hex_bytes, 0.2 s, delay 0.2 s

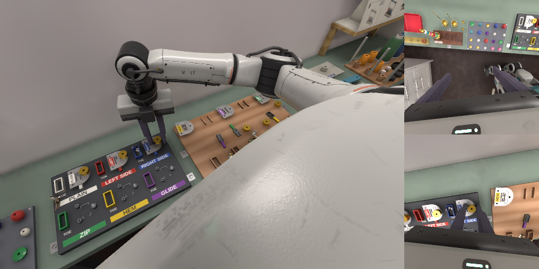R -137 479 356, 0 100 -1, 98 0 21, 29. L -505 207 -144, 0 100 0, 74 0 67, 128. Base. Head -42 52. Camera 511, 0 79 61, 100 0 0

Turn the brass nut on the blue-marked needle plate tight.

800800800800800800CF1800800800800800800000800800800800800
